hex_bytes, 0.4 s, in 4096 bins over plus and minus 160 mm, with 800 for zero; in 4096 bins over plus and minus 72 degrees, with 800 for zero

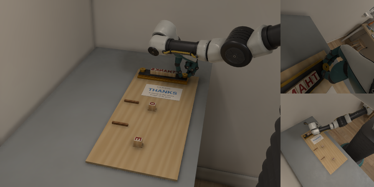R 192 611 1130, 0 100 0, 97 0 25, 18, tips 14 30 124, 23 63 125, 6 63 125, -10 43 56, -22 42 51. Base. Camera 654, 1 53 85, 100 -1 0

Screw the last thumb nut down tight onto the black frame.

7F17FE7FF7FB7FC802F7D800800800800800800800800800800800800800800800800800800
